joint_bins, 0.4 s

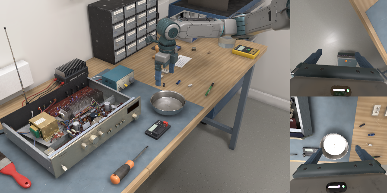R joints -1 60 111 60 -99 57, 439 -501 136, 2 -1 -100, -62 -79 -1, 110. L joints 44 0 62 0 -106 0, 725 239 87, 0 0 -100, 0 -100 0, 110. Torso joints 861. Camera 655 524 768, -10 -81 -58, -99 13 -1

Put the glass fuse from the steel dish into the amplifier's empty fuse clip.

136 104 125 109 112 139 255 128 128 128 128 128 128 255 128
